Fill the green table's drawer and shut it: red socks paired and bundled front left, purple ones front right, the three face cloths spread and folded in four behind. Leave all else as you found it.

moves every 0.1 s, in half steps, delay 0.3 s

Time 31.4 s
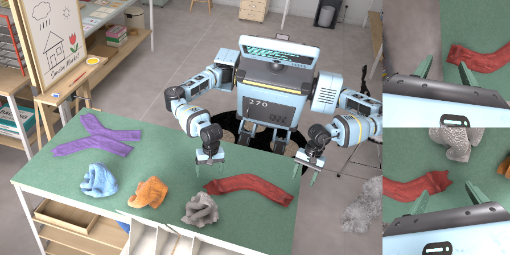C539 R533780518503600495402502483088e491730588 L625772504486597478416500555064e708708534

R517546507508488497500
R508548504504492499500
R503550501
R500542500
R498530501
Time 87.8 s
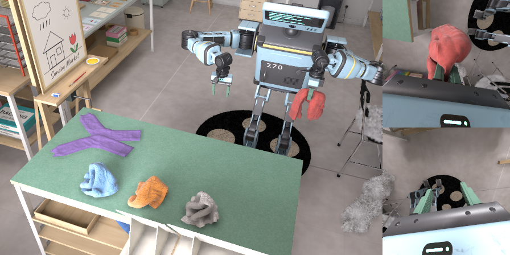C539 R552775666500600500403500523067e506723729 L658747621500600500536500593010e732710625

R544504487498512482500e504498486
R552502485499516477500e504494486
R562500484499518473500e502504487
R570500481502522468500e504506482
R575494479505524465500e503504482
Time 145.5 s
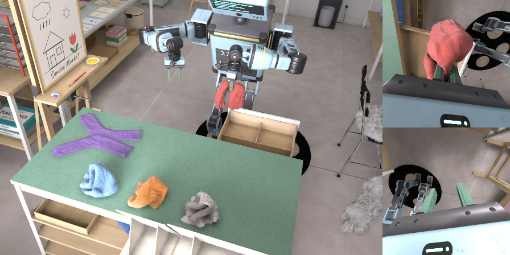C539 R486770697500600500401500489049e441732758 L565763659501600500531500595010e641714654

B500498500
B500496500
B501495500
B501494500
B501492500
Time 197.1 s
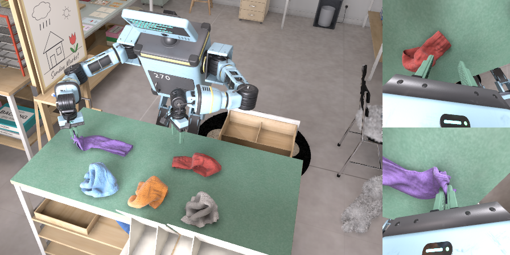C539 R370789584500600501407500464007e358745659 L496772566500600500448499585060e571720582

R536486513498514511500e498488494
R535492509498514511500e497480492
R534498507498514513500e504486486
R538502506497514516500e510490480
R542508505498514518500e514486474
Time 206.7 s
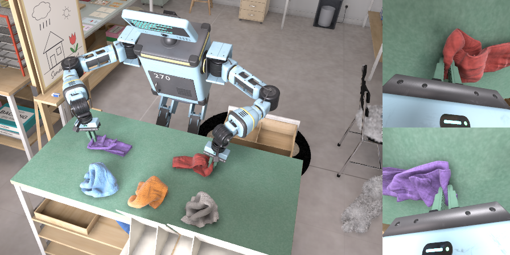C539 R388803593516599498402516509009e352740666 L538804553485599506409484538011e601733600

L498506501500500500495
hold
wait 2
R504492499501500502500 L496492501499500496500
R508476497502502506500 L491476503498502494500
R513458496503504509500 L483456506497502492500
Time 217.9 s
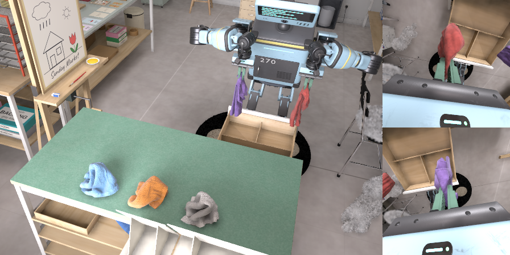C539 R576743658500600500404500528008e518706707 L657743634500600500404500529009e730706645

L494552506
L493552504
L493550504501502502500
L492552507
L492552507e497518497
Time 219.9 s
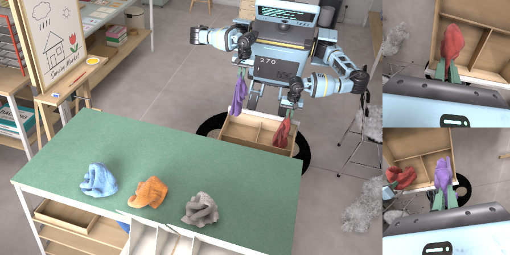C539 R576743658500600501404500528008e518706707 L646796640504600499405504531009e719731640

L458532513497500497500
L460532512499500504500e463516501
L460532514502500508500
L460530512502500508500
L466524511502500506500
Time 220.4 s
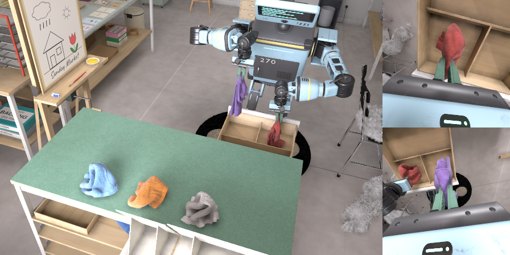C539 R576743658500600501404500528008e518706707 L635805644512599496406513531008e703736638

L475518508501500504500
hold
L498502501
L500500500
hold
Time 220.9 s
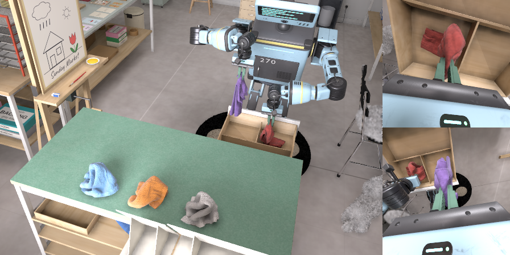C539 R576743658500600501404500528008e518706707 L625812647507600498405507531008e696741639

hold
L506500498502498506500
L513500494503498510500
L518502490505496515500
L522504489506496519500
L524506489506496521500
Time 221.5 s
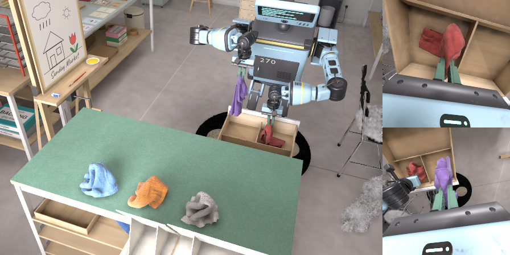C539 R576743658500600500404500528008e518706707 L625813647505600498405505530008e697742639

L522508489506496521500
L521510487505496517500
L521512485505494515500e549504510
L521514485504494513500
L521516485503496510500
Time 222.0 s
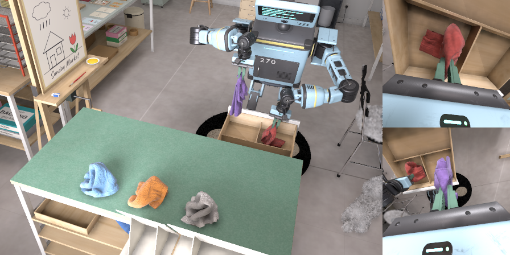C539 R576743658500600500404500528008e518706707 L631814644488599503404487527008e713744641

L519520486502496508500
L517522486502496508500
L515524487502496506500
L511526488500496500500
L510528491498494494500
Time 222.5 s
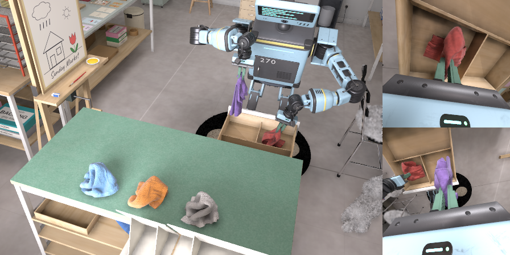C539 R576743658500600500404500528008e518706707 L637819640476597506405476521008e723747644

L508528493497494490500
L506524494497496490500
L503518497500498492500
L501510497498498494500
hold
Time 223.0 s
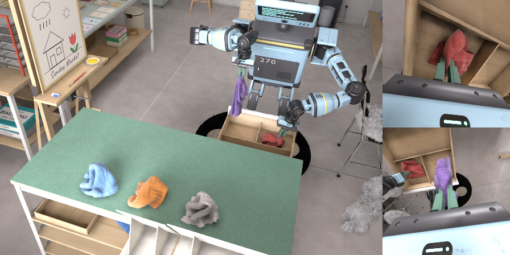C539 R576743658500600501404500528008e518706707 L640826637479598504404479517008e724750645

L500500500500500500500
hold
hold
L506500500499500498510
L514498498499500496519
L527486494500500494500
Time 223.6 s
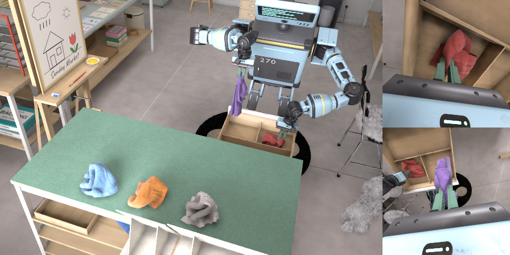C539 R576743658500600500404500528008e518706707 L641828637483598503403483517008e722751644

L537474493500500492504e520474498
L534456494497500490500e515464495
L524440495498502488505
L513428496498504486500
L508426500498504488503
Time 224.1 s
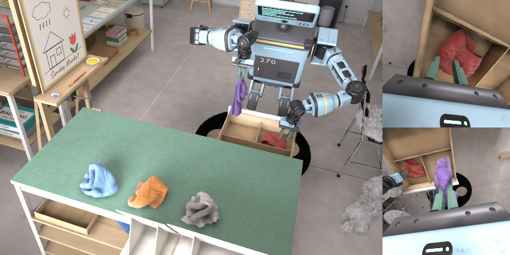C539 R576743658500600501404500528008e518706707 L646825636487599502402487517031e725748644

L508430500499504490500
L512434498498504492500
L518440497499506496500e510462499
L526442496501506497505
L536444495499506498500
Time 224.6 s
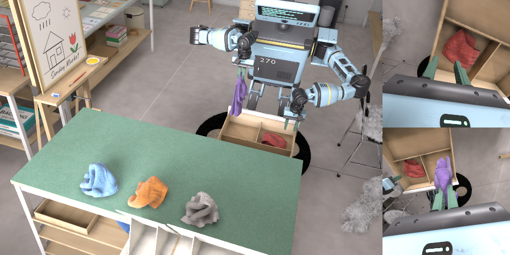C539 R576743658500600501404500528008e518706707 L650807635498600501402498520039e726737642

L544446495500506500500
L552450492500504500500
L558452492499504498504
L567454492500506500500
L569460491502506499500
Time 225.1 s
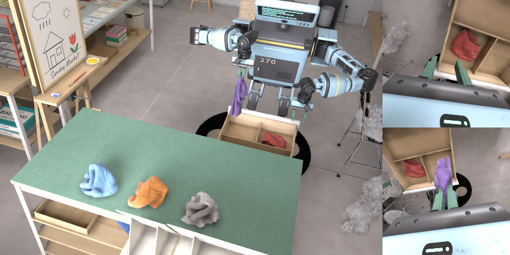C539 R576743658500600501404500528008e518706707 L657792634500600500403500525044e734728644

L558468492e549482531
L542480495499502498500
L524490497499502498500
hold
hold
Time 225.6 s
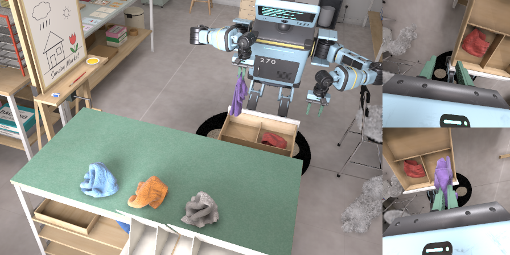C539 R576743658500600500404500528008e518706707 L675779632499600500404499530048e749723653

hold
R512508498
R524518497
R536530495
R544538495500502500500
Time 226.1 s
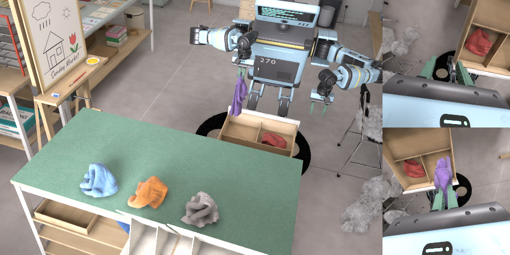C539 R576743658500600500404500528008e518706707 L678777631500600500405500530048e751723654

R546542494
R544544495
R539544496
R534546496500502500500
R530546497e517512482
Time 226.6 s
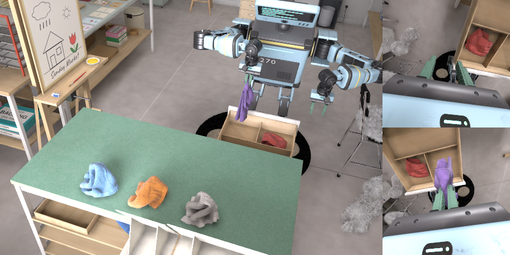C539 R586751657500600501404499529008e523709700 L678777631500600500405500530048e751723654

R526546496498502501500e514514485
R520546498
R516548499
R510548499499502498500
R504550499
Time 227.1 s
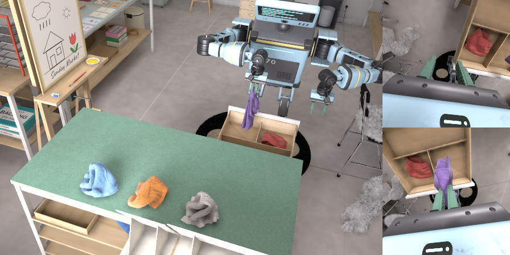C539 R596764656500600500405500530008e528714694 L678777631500600500405500530048e751723654

R500554500
R498556501
R498556501e500524500
R496556501
R494552502499500496500
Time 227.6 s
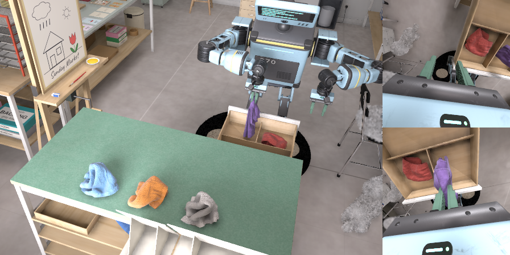C539 R598778656500600500405500531008e529722693 L678777631500600500405500530048e751723654

R489548504498500492500
R480542508496500489500
R470538511496500487500
R462536514495500485500
R459536515495502485500
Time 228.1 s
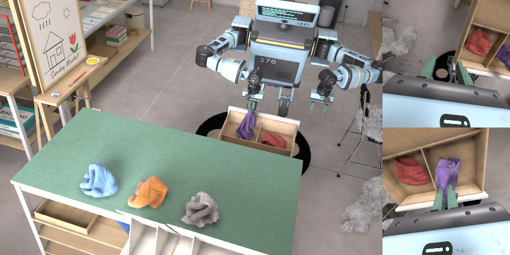C539 R596794656504600499405504530008e527730695 L678777631500600500405500530048e751722654

R459536515
R460536512500500500500e478508530
R460536512502500506500e487504519
R460534512502500508500e490506516
R466528511502500508500
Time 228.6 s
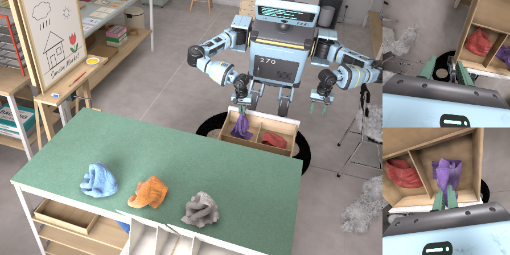C539 R585805660515599496406515531008e516737707 L678777631500600500405500530048e751722654

R475520508502500506500
R487510504
hold
hold
hold
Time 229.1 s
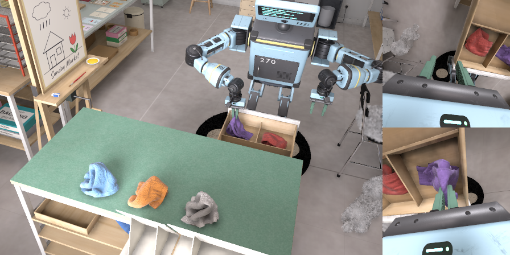C539 R576812663509600497405509530008e513738712 L678777631500600500405500530048e751722654

R508498498502500506500
R513494494503498510500
R519492492504496513500
R524492490505496517500
R526494488505496522500
R526496488505494522500
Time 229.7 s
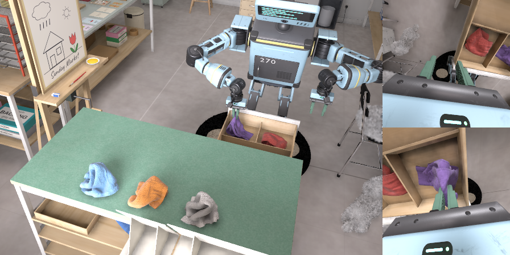C539 R578812662505600499405505530008e515738709 L678777631500600500405500530048e751722654

R525500486505494517500
R525506486505494515500
R525512486503494516500
R524516484503492516500e550502464
R522518485503492516500e552502465
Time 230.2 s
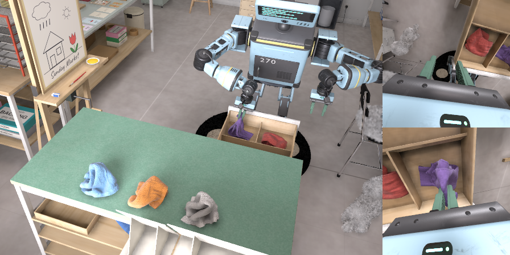C539 R585810659488599503404487525008e526737696 L678777631500600500405500530048e751722654

R521520485503494516500e551506470
R519522486502494514500
R515522489502494512500
R514524491501494510500
R514528491501494510500
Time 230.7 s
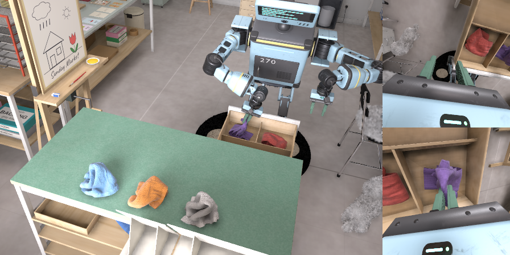C539 R591814656474596505405474519008e540738687 L678777631500600500405500530048e751723654

R512532492501492510500
R510530493500492508500
R507526496502496506500
R503520497501498504500
R501510497501498502500
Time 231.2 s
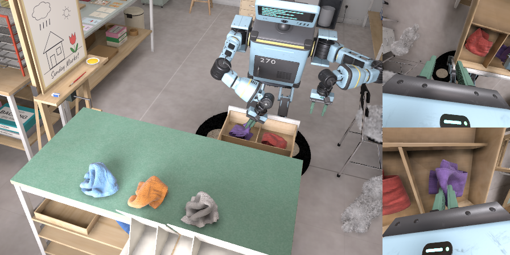C539 R595822653463593505408462512008e551743682 L678777631500600500405500530048e751723654

hold
hold
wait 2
R506500498500500500510
R511496495499500498519
R523486487498498494500
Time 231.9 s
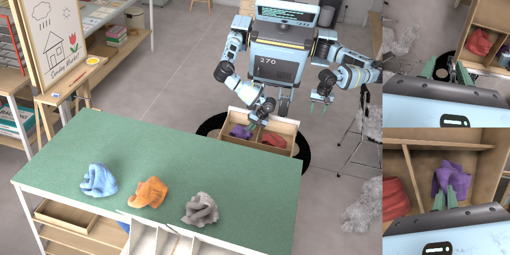C539 R597827652460591504409459510008e555746682 L678777631500600500405500530048e751723654

R532472482500498492505e512482492
R527454485498502486500e494472495
R515438493497504482504e468466504
R497430503497506478500e445464513
R484428509497508478504
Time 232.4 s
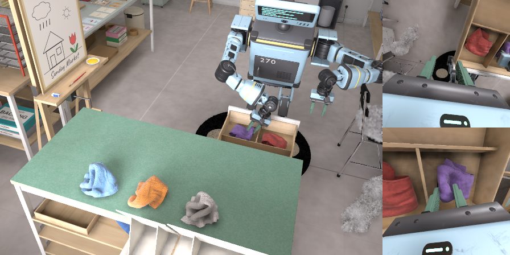C539 R601823649463593504408463509032e557744681 L678777631500600500405500530048e751723654

R477432513498508480500
R475438514499508482500
R471444513498506488500 L500498500
R467448514500504494500 L500496500
R464448518501504496500 L500496500
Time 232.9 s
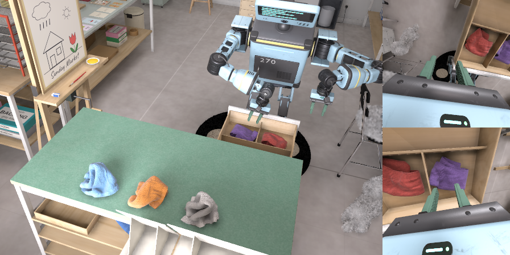C539 R600805650482598502403482516040e542735685 L678777631500600500405500530048e751723654

R460450519499506496504 L500494500
R455450522499506496500e451468538 L500492500
R451452524501504496500 L500490500
R449456524501504496500 L500490500
R447458525499504496500 L500490500
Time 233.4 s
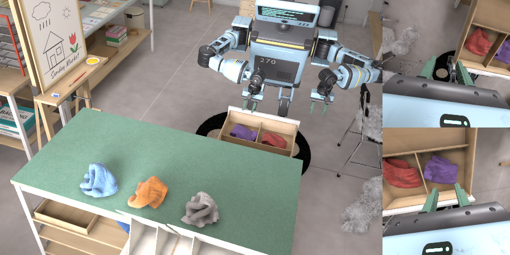C539 R591791654489599502403489520041e529728693 L678777631500600500405500530048e751722654

R443458526498504494500 L500488500
R438462530500506494504 L500484500
R434466531501506496500 L500484500
R432468531499504496500e459484569 L500484500
R428470533499504496500 L500482500
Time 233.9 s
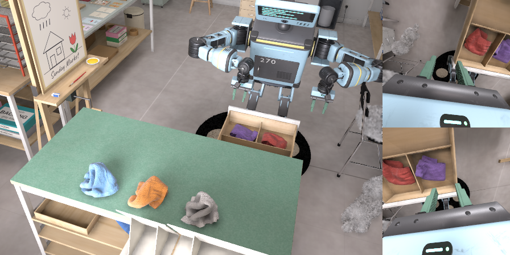C539 R575777661494600501403494525044e515722707 L678773631500600500405500530048e751721654

R428474533499504496500 L500482500
R439482527501504496500 L498484501
R456490520501504497503 L498490501
R476496510 L500494500
hold
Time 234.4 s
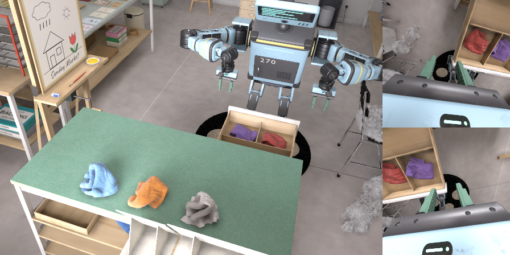C539 R556768670499600500404499529048e504720727 L678769631500600500405500530048e751720654

hold
R502500499
hold
hold
B500499500
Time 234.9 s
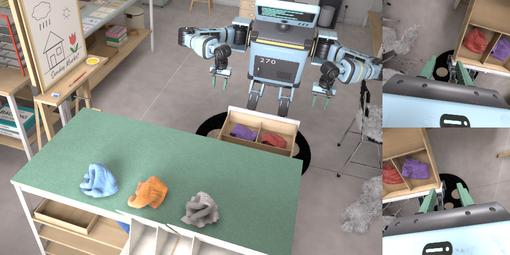C539 R550767673500600500405500531051e501720733 L678767631500600500405500530048e750719654

B500497500
B500495500
B501492500
B501490500
B501487500
B501484500
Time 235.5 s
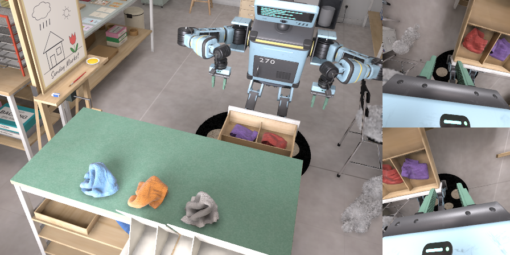C539 R548767673500600500405500531051e500720733 L677767632500600500405500530048e749719654

B501482501
B501480501
B502478500
B502475500
B502473501
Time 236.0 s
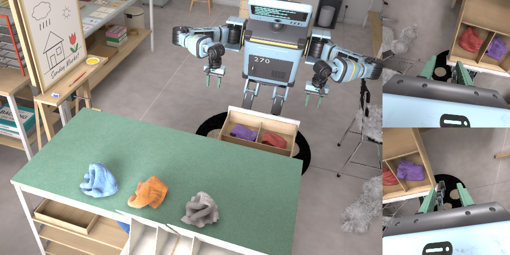C539 R540767675500600500405500531051e493720735 L669767634500600500405500530048e742719656

B502471501
L500500500 B502470500
B502469500
B502467501
B503465501
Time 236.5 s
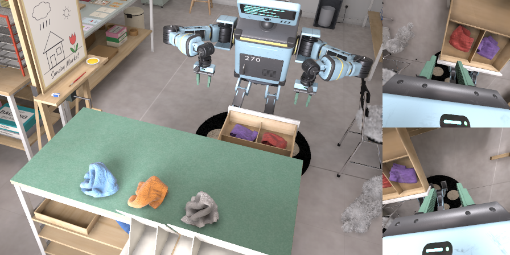C539 R526767678500600500405500531051e479720738 L655767637500600500405500530048e728719660

B503464501
B503463501
B502463501
B502462500
B503461500
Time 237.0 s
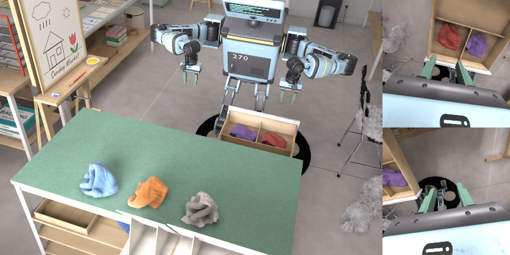C539 R507767682500600500405500530051e461720741 L636767641500600500405500530048e710719664

B503460501
B503461501
B503461501
B503461501
B503462501
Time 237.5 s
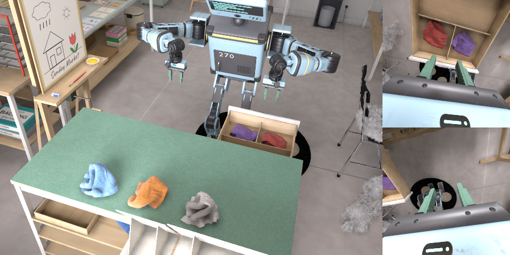C539 R489767686500600500405500530051e440720746 L617767646500600500404500530048e690719669

B502462500
B502463500
B503464501
B503465501
B502466501
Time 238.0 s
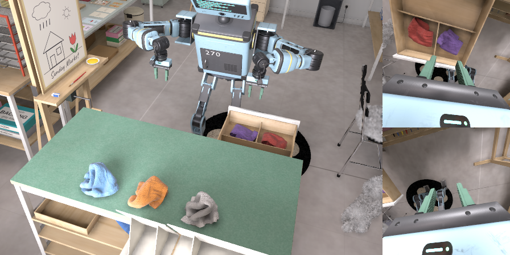C539 R466767691500600500405500530051e419720750 L595767651500600500404500529048e669719674

B502468500
B502470500
B502471501
B502473501
B502475500
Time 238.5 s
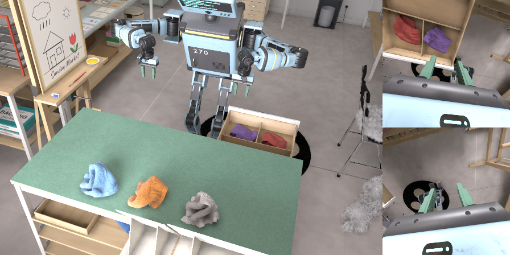C539 R449767694500600500404500530051e400720754 L578767655500600500404500529048e650719679

B502478500
B502480501
B501482501
B501484500
B501486500
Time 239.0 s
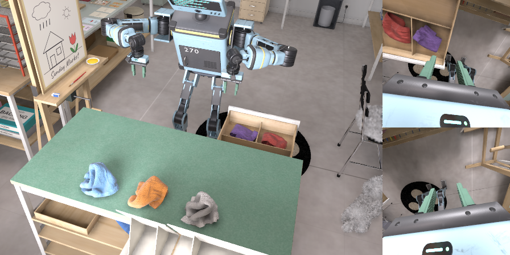C539 R434767697500600500404500529051e386720757 L563767658500600500404500529048e636719682

B501489500
R500500500 B500492500
B500495500
B500497500
B503499500
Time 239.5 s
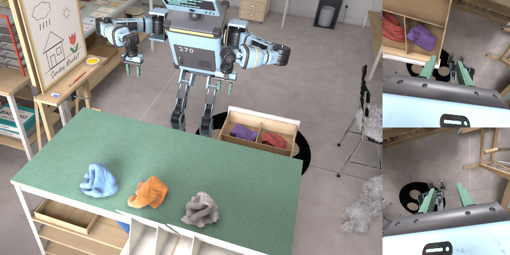C539 R427767699500600500404500529051e378720758 L556767660500600500404500529048e628719684

B511500500
B522500500
B533499500
B543499500
B551499500
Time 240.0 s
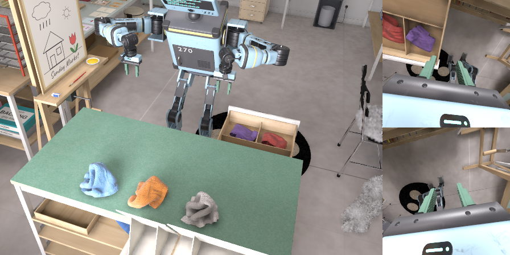C539 R425767697500600500404500529051e376720757 L554767658500600500404500529048e626719682

B558498500
B563498501
B565499501
B565499500
B562499500
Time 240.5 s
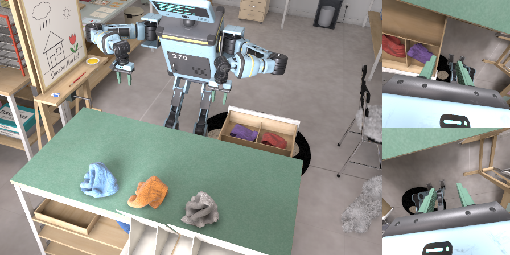C539 R417767671500600500404500529051e368720734 L546767632500600500404500529048e619719659

B558499500
B552499500
B546499500
B537499500
B526499500
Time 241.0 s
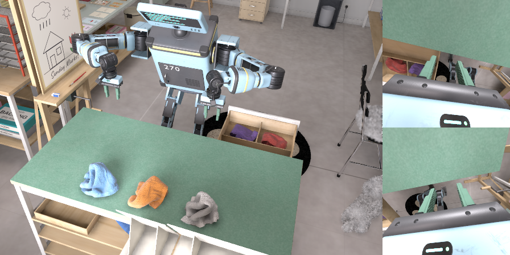C539 R407767637500600500404500529051e358720700 L536767598500600500404500529048e609719626

B514499500
hold
B500500500
B501500500
B503500500
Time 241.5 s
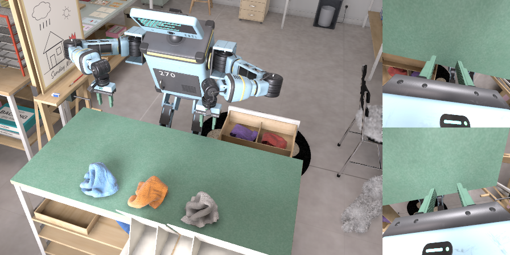C539 R402767623500600501404500529051e353720683 L531767583500600500404500529048e603719608

B504500500
B505500500
B505500500
B506500500
B507500500
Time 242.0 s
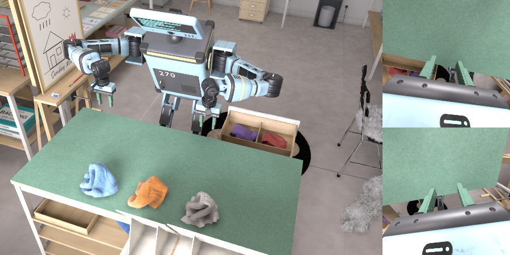C539 R402767622500600500404500529051e352720682 L531767583500600500404500529048e603719607

B508500500
B508500500
B508500500
B509500500
B510500500
